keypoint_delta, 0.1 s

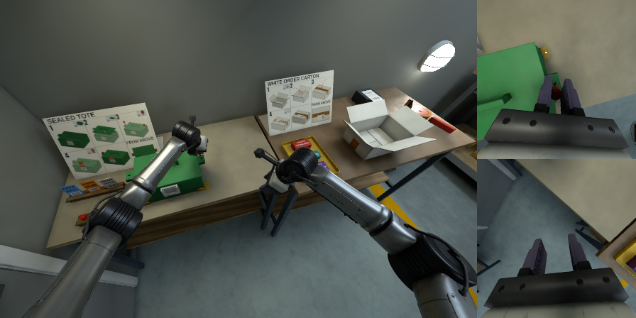R 102 564 325, -39 91 17, 40 0 92, 40. L -171 608 527, 5 91 41, 99 0 -12, 19. Base. Camera 784, 0 79 61, 100 0 0

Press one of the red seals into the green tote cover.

R500500500 L500509500481500502518500498 B500500500
